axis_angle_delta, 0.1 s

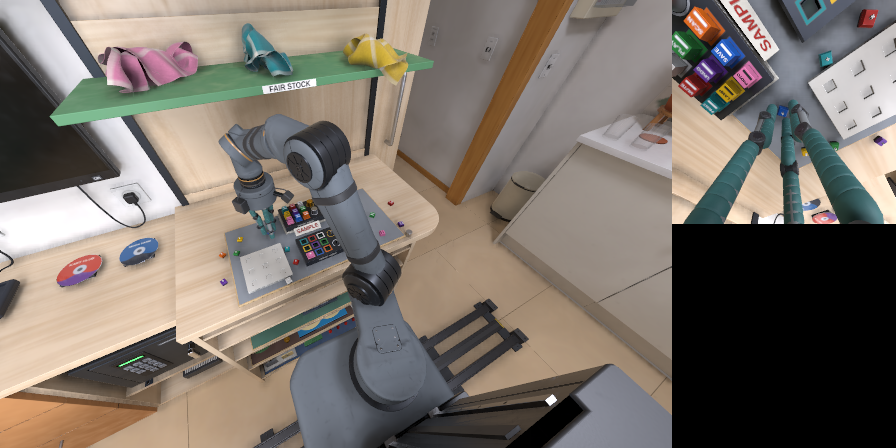R 532 139 28, 0 0 -100, -99 -15 0, 22. Base. Head -24 48. Camera 12 136 581, 61 -28 -74, -41 -91 0

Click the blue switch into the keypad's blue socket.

position: 0.0 0.0 0.0; gripper: 1.0
base: 0.0 0.0 0.0
